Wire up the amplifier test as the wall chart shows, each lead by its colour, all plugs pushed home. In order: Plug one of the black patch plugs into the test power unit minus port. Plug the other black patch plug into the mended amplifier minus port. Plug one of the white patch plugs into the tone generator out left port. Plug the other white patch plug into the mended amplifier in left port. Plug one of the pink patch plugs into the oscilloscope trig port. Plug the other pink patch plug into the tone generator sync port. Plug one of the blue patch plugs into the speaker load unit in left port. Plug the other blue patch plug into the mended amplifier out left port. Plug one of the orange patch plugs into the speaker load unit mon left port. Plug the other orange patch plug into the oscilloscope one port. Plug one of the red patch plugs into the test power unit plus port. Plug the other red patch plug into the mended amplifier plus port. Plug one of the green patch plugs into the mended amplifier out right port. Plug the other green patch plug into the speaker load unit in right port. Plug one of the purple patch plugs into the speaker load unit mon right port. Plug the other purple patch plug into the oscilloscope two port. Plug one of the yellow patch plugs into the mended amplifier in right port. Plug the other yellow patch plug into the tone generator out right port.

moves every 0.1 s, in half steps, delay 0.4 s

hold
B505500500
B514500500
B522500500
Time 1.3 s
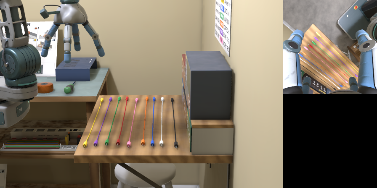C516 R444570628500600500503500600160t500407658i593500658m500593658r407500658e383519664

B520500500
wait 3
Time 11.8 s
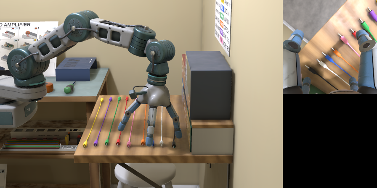C516 R506632607486599501504500600160t500407658i593500658m500593658r406500657e452551637

R479502499
R479496502
R485484501
R492470502
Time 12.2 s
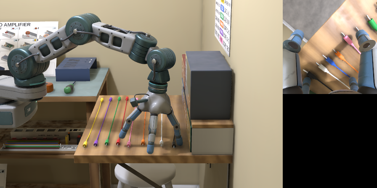C516 R506638607487599500504500600160t500407658i593500658m500593658r406500657e453552637

R491460509
R486452516
R480444523
R479442524
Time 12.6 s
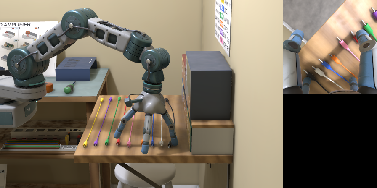C516 R502637607487599500504500600160t500407658i593500658m500593658r406500657e450548637

R486462516
hold
hold
hold
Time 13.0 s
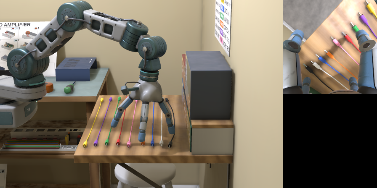C516 R500627610487599500503500600160t500407658i593500658m500593658r406500657e446541640

hold
R502500517510496488500t500512500i488500500m500488500r512500500
R506502535521492479500
R504498545525492474500t500511500i489500500m500489500r511500500
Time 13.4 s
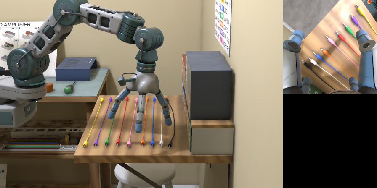C516 R498622612487599500504500600160t500407658i593500658m500593658r406500657e443538641

R505498547526492471500t500510499i490500499m500490499r511500499
R507500546526492471500t500511500i489500500m500489500r511500500
R506500544526492471500t500511500i489500500m500489500r511500500
R507502546529492472500t500512500i489500500m500489500r512500500
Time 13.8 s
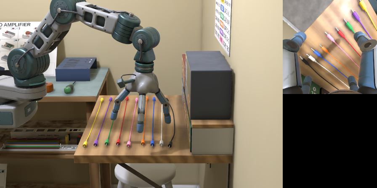C516 R499623616494600506500494600150t500416658i585500658m500585658r414500658e440536640

R507500546529492472500t500511500i489500500m500489500r512500500
R506500544527492473500t500511500i489500500m500489500r511500500
R507500546526490471500t500512500i489500500m500489500r512500500
R510502555523490475500t500512500i489500500m500489500r512500500
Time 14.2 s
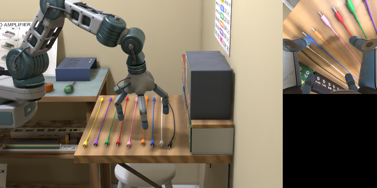C516 R501623626513597523491478597126t500428658i573500658m500573658r427500658e433532637

R512502564519488479500t500512500i488500500m500488500r512500500
R516500581510484488500t500512500i488500500m500488500r512500500
R521500597504480496500t500512500i488500500m500488500r512500500
R523500605501476497500t500513500i487500500m500487500r512500500
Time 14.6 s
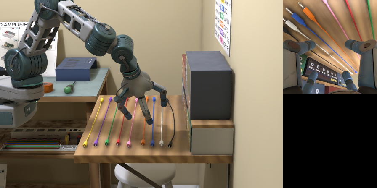C516 R503623636528587541479464591100t500442658i561500658m500561658r440500658e430532633

R523502605499476498500t500513500i487500500m500487500r513500500
R522500603499478498500t500513500i487500500m500487500r513500500
R520502604500478500500t500511500i487500500m500487500r513500500
R522500603501478497500t500506500i488500500m500488500r512500500
